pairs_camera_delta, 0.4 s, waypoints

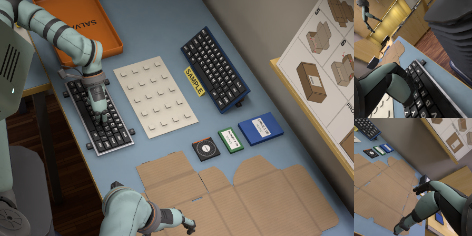R -23 251 1297, -7 59 80, 96 -17 21, 81, tips 13 -10 103, 18 89 104, 3 90 105. L -224 5 1679, -6 60 80, -43 -74 52, 0, tips 18 -37 68, 14 -40 104, 5 -37 63. Base. Camera 1393, 7 -59 -80

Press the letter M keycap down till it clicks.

R: position x=+0 y=+2 z=-1 rotation rx=+0.0 ry=+0.1 rz=-0.1 | L: position x=-1 y=+7 z=+10 rotation rx=+0.0 ry=-0.8 rz=-0.3 thumb thumb_x=+0 thumb_y=+0 thumb_z=+0 index index_x=-1 index_y=-1 index_z=+0 middle middle_x=+0 middle_y=+1 middle_z=+0 | base forward=+1 left=+1 turn_left=+0.0
